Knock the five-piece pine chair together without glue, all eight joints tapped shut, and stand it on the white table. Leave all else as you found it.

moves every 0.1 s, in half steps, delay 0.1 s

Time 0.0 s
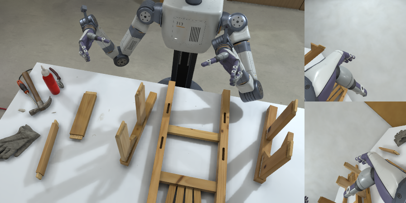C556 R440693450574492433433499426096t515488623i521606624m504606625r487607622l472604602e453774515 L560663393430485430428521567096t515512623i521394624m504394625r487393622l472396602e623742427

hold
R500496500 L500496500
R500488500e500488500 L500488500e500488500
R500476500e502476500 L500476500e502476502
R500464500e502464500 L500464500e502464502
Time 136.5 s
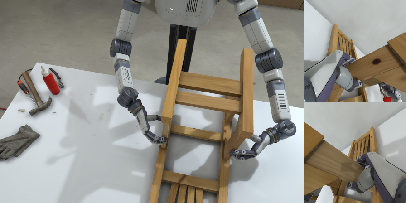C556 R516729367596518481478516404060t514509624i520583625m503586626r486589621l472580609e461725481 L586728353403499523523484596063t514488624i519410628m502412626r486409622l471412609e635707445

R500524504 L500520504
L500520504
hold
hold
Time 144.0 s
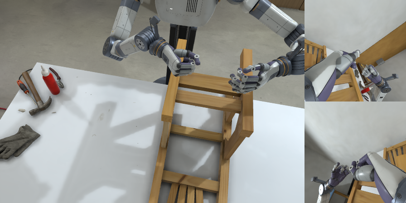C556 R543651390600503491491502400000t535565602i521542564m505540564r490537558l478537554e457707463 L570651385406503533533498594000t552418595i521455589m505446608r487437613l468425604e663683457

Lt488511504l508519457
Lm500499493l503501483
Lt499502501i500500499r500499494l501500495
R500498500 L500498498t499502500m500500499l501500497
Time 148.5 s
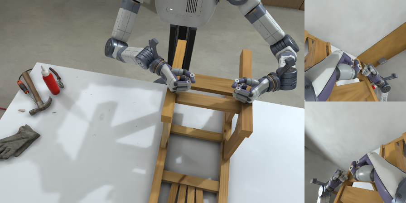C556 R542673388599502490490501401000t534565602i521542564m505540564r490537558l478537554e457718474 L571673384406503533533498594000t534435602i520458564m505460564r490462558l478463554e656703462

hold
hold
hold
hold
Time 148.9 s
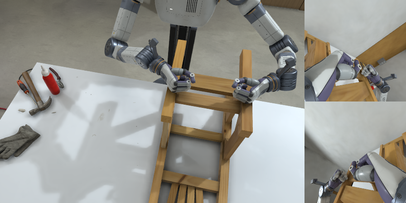C556 R542673388599502490490502401000t534565602i521542564m505540564r490537558l478537554e457718474 L571673385406502533533498594000t534435602i520458564m505460564r490462558l478463554e656703462

Ll500500501
R500476500 L498476498
R500400504502500500500 L496398498502500500500
R500348508 L496348498502500500500e516422451
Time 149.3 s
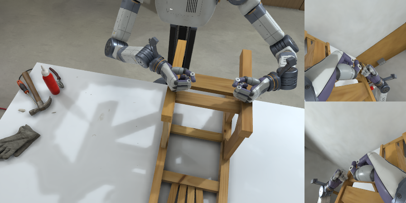C556 R542669388600501490490502401000t534565602i521542564m505540564r490537558l478537554e457718473 L570669384406501533533498594000t534435602i520458564m505460564r490462558l478463555e656703461

R500392508 L500392502
R500494504 L500494504e508488500
R500620498 L498620500e501546538
R500712496 L500710496e482590559
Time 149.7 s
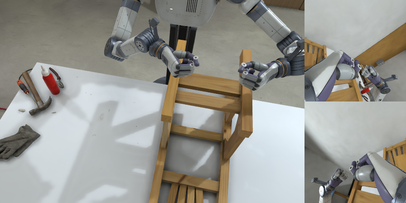C556 R542655390599502490490502401000t534565602i521542564m505540564r490537558l478537554e458710465 L570655385406502533533498594000t534435602i520458564m505460564r490462558l478463555e658692455

R500634498 L500630498
R500424500 L500424500
R500336490e517432417 L500334490e490456442
R502356492 L504356490e480476451
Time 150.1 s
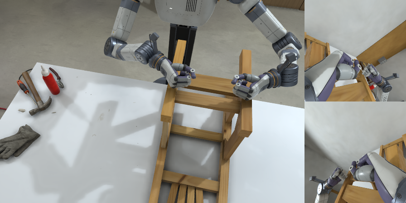C556 R542663390599504491491501400000t534565602i521542564m505540564r490537558l478537554e457717472 L570663385406504533533499594000t534435602i520458564m505460564r490462558l478463555e657699460

R502444504
hold
L500496504
hold
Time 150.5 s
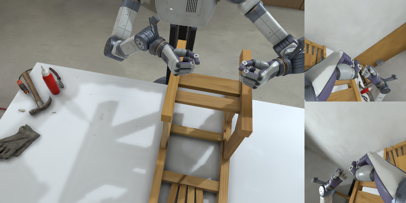C556 R542650390599502490490502401000t534565602i521542564m505540564r490537558l478537554e458709463 L570650385406502533533498594000t534435602i520458564m505460564r490462558l478463555e655696454

hold
L500502498
R502500500 L500500500
hold
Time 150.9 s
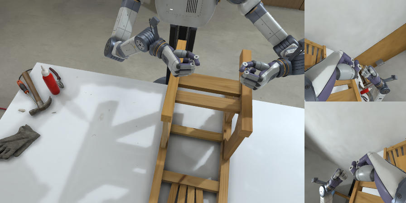C556 R543651389599502490490503401000t534565602i521542564m505540564r490537558l478537554e459709464 L570651384406501533533497594000t534435602i520458564m505460564r490462558l478463555e655696454

R500502498 L500502498
hold
hold
R500500500
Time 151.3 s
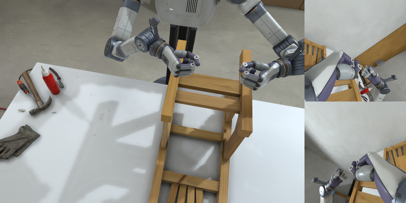C556 R543651389599502490490503401000t534565602i521542564m505540564r490537558l478537554e459709464 L570651384406501533533497594000t534435602i520458564m505460564r490462558l478463555e655696454

R498500494e492494498 L498500500498500498500
R496518488e478492503 L498520498
R496608488e468532545 L498608496498502498500e499540534
R498704494e471574587 L498704496e486584564
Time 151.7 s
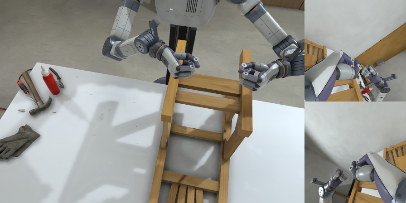C556 R542654388599502490490502401000t534565602i521542564m505540564r490537558l478537554e457708464 L570655384406503533533498594000t534435602i520458564m505460564r490462558l478463555e655696454

R500654500e486558568 L500652500500500500500
R500446502e505480478 L500446500
R500498494506500494500e506504498 L500510492502498504500
hold
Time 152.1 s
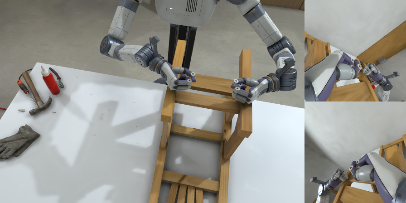C556 R542667388600504491491500400000t534565602i521542564m505540564r490537558l478537554e452713471 L570673384406504534534499594000t534435602i520458564m505460564r490462558l478463555e653705460

R500534500500502494500
R500502500
Ll500499500
R502462502504500498500 L502462504504502502500
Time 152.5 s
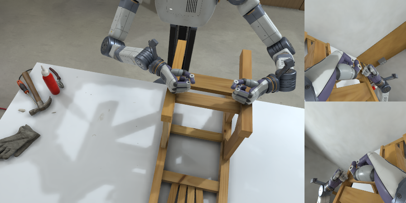C556 R542673388599502490490500400000t534565602i521542564m505540564r490537558l478537554e453716473 L570673384406503533533500594000t534435602i520458564m505460564r490462558l478463555e653705460

R505380518506500498500 L505380522506502502500
R505348526504500498500 L507348532
R503406522 L505404524
R502520508 L502518508e513496515
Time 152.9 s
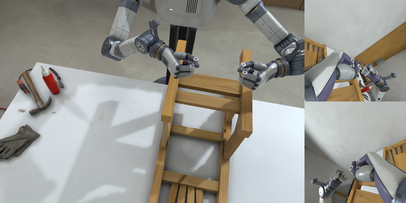C556 R543652391599502490490503401000t534565602i521542564m505540564r490537558l478537554e455709465 L571652388406502534534498594000t534435602i520458564m505460564r490462558l478462555e657697457

R500642496e486564568 L498642496l500501500e500552550
R498718494e478582601 L498718494
R500600498e490538548 L500598498
R500500500500500500500 L500500500502500500500
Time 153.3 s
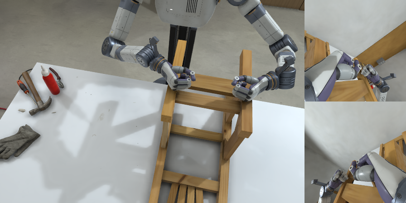C556 R543672392600502490490502400000t534565602i521542564m505540564r490537558l478537554e453717475 L571674388406504533533502594000t534435602i520458564m505460564r490462558l478463555e657705464

L504498488502498510500
R502502488
hold
L498502500
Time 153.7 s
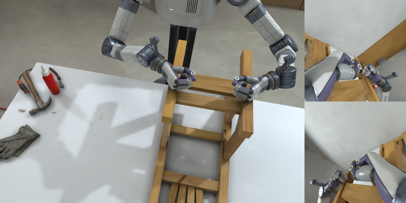C556 R543673391599502490490502401000t534565602i521542564m505540564r490537558l478537554e453717474 L571674388406504533533502594000t534435602i520458564m505460564r490462558l478463555e657704465

R500502496 Ll501499500
hold
hold
hold
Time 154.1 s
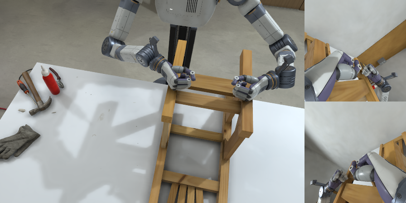C556 R543673391599502490490502401000t534565602i521542564m505540564r490537558l478537554e453717474 L571674388405503532533502595000t534435602i520458564m505460564r490462558l479462555e657705465

L500504496
R499458486 L500458490504502502500l500500499
R495382466 L497376480510502502500
R495356460500500500500 L497346478510500502500l500501500
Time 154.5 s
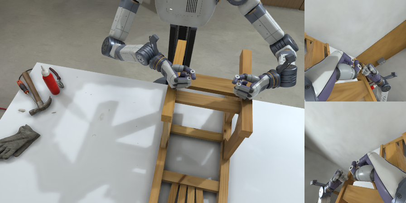C556 R542667389599502490490502401000t534565602i521542564m505540564r490537558l478537554e454716473 L571668387406502533533500594000t534435602i520458564m505460564r490462558l478462554e657704463

R497414480 L498406488
R498516498 L500512498e486520499
R500618502 L500616502
R500688498e483574579 L500686500
